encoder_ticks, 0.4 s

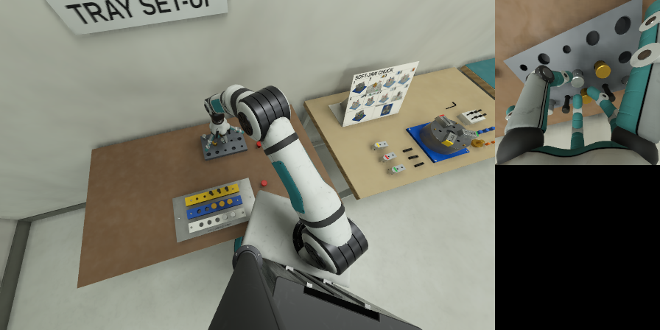R joints -51 58 75 0 47 3, 462 505 77, 0 0 -100, 67 75 0, 35, tips 0 -26 146, 112 -37 129, 15 20 146, -15 20 147, -113 -37 129. Torso joints 803. Base. Head 18 66. Camera -1 208 875, 39 12 -91, 30 -95 0
1464,2702,2904,2051,2583,2081,35,0,-26,146,112,-37,129,15,20,146,-15,20,147,-113,-37,129,803,0,0,2048,2248,2796

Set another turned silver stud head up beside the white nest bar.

1463,2728,2896,2051,2564,2081,27,0,-22,146,112,-36,130,12,17,146,-12,16,147,-113,-37,129,803,0,0,2048,2248,2796
